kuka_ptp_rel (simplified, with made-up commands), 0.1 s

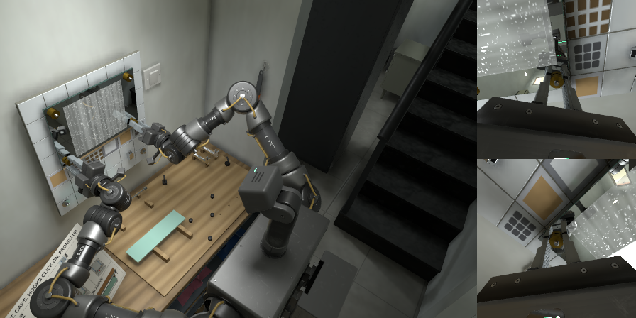R joints 129 15 -136 108 -49 -65 -147, 718 -189 460, 100 -6 0, 5 85 52, 25. L joints 82 23 -80 102 12 -75 -44, 731 81 460, 100 -5 0, 2 38 -92, 25. Torso joints 762. Base. Camera -57 506 1315, 31 -64 -70, -84 -54 12

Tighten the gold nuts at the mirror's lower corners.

R: PTP_REL {A1 -2.55, A2 2.65, A3 4.54, A4 -0.06, A5 -0.13, A6 -1.12, A7 6.94}
R: GRIP(14.9)
L: PTP_REL {A1 2.19, A2 0.23, A3 -1.72, A4 -0.17, A5 -5.33, A6 0.01, A7 -5.18}
L: GRIP(15.3)
